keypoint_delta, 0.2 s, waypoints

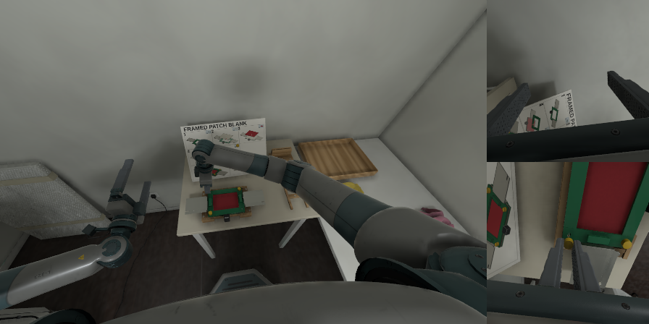R -170 697 400, -12 99 -2, 14 0 -99, 15. L -386 507 352, -15 0 99, 0 -100 0, 128. Base. Head -8 51. Camera 858, 0 78 63, 100 0 0

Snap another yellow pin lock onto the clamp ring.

R502506501502499485497500514 L498500500505500500503500500 B500500500
